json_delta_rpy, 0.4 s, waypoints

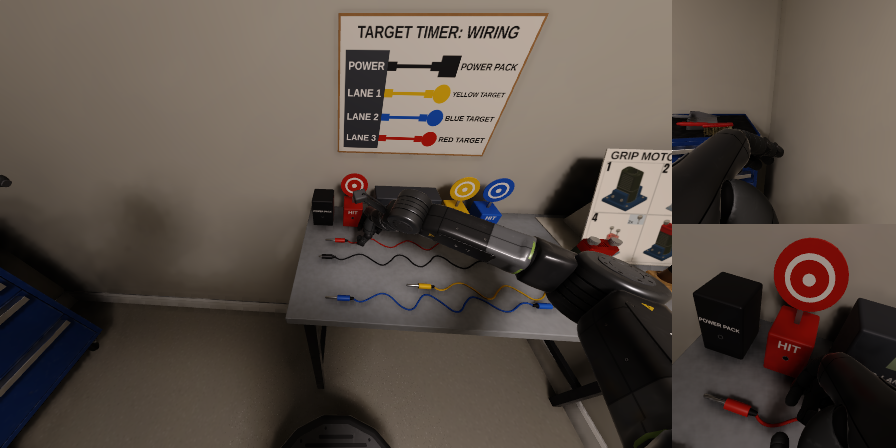R 571 -64 41, 0 42 -91, 99 -11 -5, 15, tips 17 26 106, 17 68 107, 6 44 74, -10 40 66, -21 39 60. L 362 482 376, 78 16 -60, -9 -93 -36, 96, tips 15 12 123, 21 -106 124, 4 -106 125, -13 -107 122, -28 -104 102. Base. Head 0 38. Camera 113 2 502, 74 0 -67, 0 -100 0

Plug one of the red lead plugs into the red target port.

{"right": {"position": {"x": 22.2, "y": 54.5, "z": -37.4}, "rotation": {"roll": 0.3, "pitch": 0.1, "yaw": -6.6}, "thumb": {"thumb_x": 0.0, "thumb_y": -0.1, "thumb_z": 0.0}, "index": {"index_x": -0.1, "index_y": 0.0, "index_z": -0.1}, "middle": {"middle_x": 0.0, "middle_y": 0.1, "middle_z": 0.0}, "ring": {"ring_x": -0.1, "ring_y": 0.7, "ring_z": -0.3}, "little": {"little_x": 0.6, "little_y": -0.5, "little_z": 0.0}}, "left": {"position": {"x": 0.2, "y": 0.4, "z": -0.2}}, "base": {"forward": 0.0, "left": 0.1, "turn_left": 0.0}, "head": {"pan": 0.1, "tilt": 0.0}}
